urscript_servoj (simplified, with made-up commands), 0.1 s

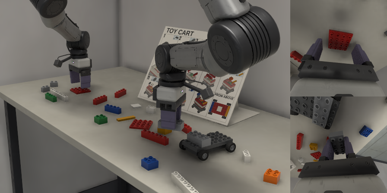R joints 30 26 -110 111 20 -78 -47, 136 -65 92, 0 0 -100, -48 -88 0, 31. L joints -44 8 53 77 45 -60 -41, -113 569 38, 1 0 -100, -45 89 0, 84. Torso joints 571. Base. Camera -76 -1112 488, 13 95 -29, 99 -13 0
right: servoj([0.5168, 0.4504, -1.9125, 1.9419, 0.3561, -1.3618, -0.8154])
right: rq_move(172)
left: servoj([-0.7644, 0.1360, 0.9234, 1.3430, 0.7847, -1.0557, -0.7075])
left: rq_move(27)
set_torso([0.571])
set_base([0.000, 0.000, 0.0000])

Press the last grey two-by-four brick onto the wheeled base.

right: servoj([0.5172, 0.4632, -1.7792, 1.9200, 0.4256, -1.3775, -0.6856])
right: rq_move(254)
set_base([0.000, 0.000, -0.0002])
